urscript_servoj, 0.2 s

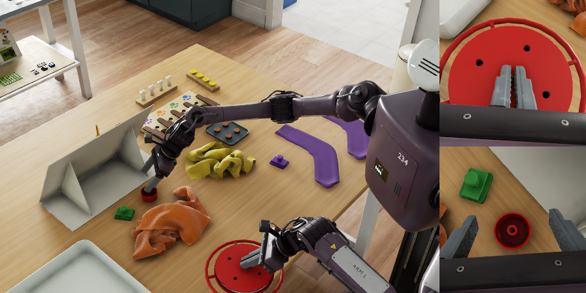R joints 44 49 -30 56 -47 -26 -115, 688 -502 886, 61 -7 -79, -11 -99 0, 85. L joints 69 35 -82 114 -50 -46 -65, 520 -17 961, 62 -34 -70, -48 -87 0, 4. Torso joints 741. Base. Camera 870 805 2112, -24 -73 -64, -95 32 0
servoj([0.7641, 0.8630, -0.5168, 0.9729, -0.8289, -0.4452, -2.0128]) # right
rq_move(58) # right
servoj([1.2068, 0.6175, -1.4328, 1.9950, -0.8807, -0.8108, -1.1310]) # left
rq_move(245) # left
set_torso([0.741])
set_base([0.000, 0.000, 0.0000])

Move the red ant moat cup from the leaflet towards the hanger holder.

servoj([0.7585, 0.8571, -0.5226, 0.9646, -0.8133, -0.4398, -2.0190]) # right
rq_move(255) # left
set_base([0.000, 0.000, 0.0001])
